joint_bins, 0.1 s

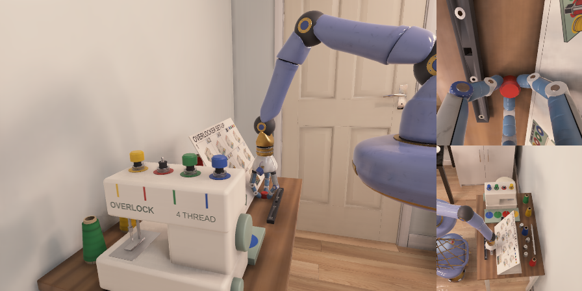R joints 27 62 7 98 -17 21 23, 484 -170 15, 0 0 -100, 86 -50 0, 24, tips 0 -19 147, 18 11 147, -17 10 146. Torso joints 594. Base. Camera 325 742 414, 33 -91 -23, -94 -33 -4

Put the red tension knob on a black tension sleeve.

128 128 128 128 128 128 128 15 128 128 128 128 128 128 128 128 128 128 128 128 128
